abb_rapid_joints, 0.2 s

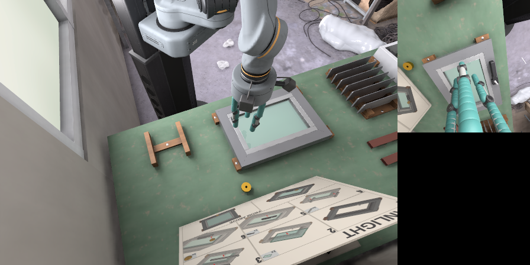R joints -13 48 23 121 -12 42 53, 465 -147 79, -1 -1 -100, -99 13 0, 44. Torso joints 761. Base. Camera 641 -485 661, -39 33 -86, 75 66 -9
MoveAbsJ [-12.6,47.6,22.6,120.8,-12.2,42.4,52.6], vmax, fine, tool0;
g_MoveTo 44.0;
Set_torso [761.0];
Set_base [0.0,0.0,0.0];

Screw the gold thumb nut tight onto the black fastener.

MoveAbsJ [-5.3,40.9,28.3,110.1,-12.9,48.2,37.6], vmax, fine, tool0;
Set_base [0.1,0.1,0.0];
